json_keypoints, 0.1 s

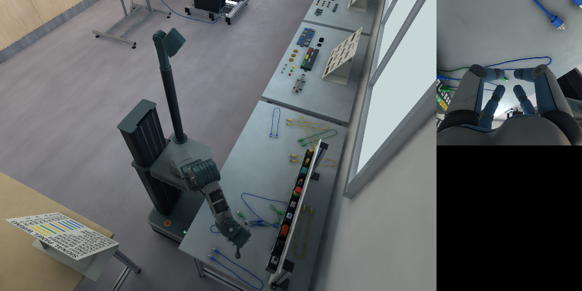R 477 -194 108, -15 37 -92, -91 32 28, 32, tips 0 -26 158, 26 0 158, 0 26 157, -26 0 158. Base. Camera 589 -611 1385, -27 53 -81, 90 44 -1
{"arm": {"points": [495.3, -238.3, 217.7, 500.7, -202.6, 100.2, 453.1, -186.1, 114.8], "thumb": [0.0, -25.6, 157.5], "index": [25.9, 0.0, 157.6], "middle": [0.0, 25.9, 157.4], "ring": [-26.0, 0.0, 157.7]}, "base": [0.0, 0.0, 0.000]}

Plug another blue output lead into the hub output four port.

{"arm": {"points": [493.2, -250.7, 217.2, 493.6, -213.6, 100.1, 444.5, -203.6, 114.8], "thumb": [0.0, -25.5, 157.5], "index": [25.3, 0.0, 157.8], "middle": [0.0, 26.6, 158.2], "ring": [-26.1, 0.0, 157.7]}, "base": [0.1, 0.0, 0.000]}
